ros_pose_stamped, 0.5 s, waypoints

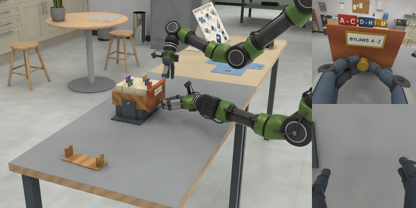R 632 -465 72, 8 -2 -100, -18 -98 0, 126, tips 0 -79 143, 12 78 145, -12 77 145. L 624 -199 74, 93 -33 -18, -33 -94 0, 13, tips 0 15 144, 12 -17 146, -12 -13 145. Base. Camera 537 1353 691, 7 -92 -37, -100 -8 0
right_pose: {position: {x: 0.6321, y: -0.4654, z: 0.0716}, orientation: {x: 0.995, y: -0.088, z: 0.040, w: 0.004}}
right_gripper: {position: 0.1261}
right_thumb: {thumb_x: 0.0000, thumb_y: -0.0785, thumb_z: 0.1433}
right_index: {index_x: 0.0115, index_y: 0.0779, index_z: 0.1449}
right_middle: {middle_x: -0.0115, middle_y: 0.0775, middle_z: 0.1446}
left_pose: {position: {x: 0.6236, y: -0.1986, z: 0.0738}, orientation: {x: 0.756, y: -0.131, z: 0.632, w: 0.107}}
left_gripper: {position: 0.0133}
left_thumb: {thumb_x: 0.0000, thumb_y: 0.0154, thumb_z: 0.1443}
left_index: {index_x: 0.0115, index_y: -0.0173, index_z: 0.1458}
left_middle: {middle_x: -0.0115, middle_y: -0.0127, middle_z: 0.1452}
base: {forward: 0.0000, left: 0.0000, turn_left: 0.000}

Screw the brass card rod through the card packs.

right_pose: {position: {x: 0.6319, y: -0.4652, z: 0.0719}, orientation: {x: 0.995, y: -0.088, z: 0.041, w: 0.005}}
right_thumb: {thumb_x: 0.0000, thumb_y: -0.0791, thumb_z: 0.1432}
right_index: {index_x: 0.0115, index_y: 0.0786, index_z: 0.1445}
right_middle: {middle_x: -0.0115, middle_y: 0.0777, middle_z: 0.1444}
left_pose: {position: {x: 0.6270, y: -0.1999, z: 0.0734}, orientation: {x: 0.757, y: -0.130, z: 0.631, w: 0.109}}
left_gripper: {position: 0.0000}
left_thumb: {thumb_x: 0.0000, thumb_y: 0.0141, thumb_z: 0.1439}
left_index: {index_x: 0.0115, index_y: -0.0154, index_z: 0.1453}
left_middle: {middle_x: -0.0115, middle_y: -0.0114, middle_z: 0.1446}
base: {forward: -0.0001, left: 0.0000, turn_left: 0.000}
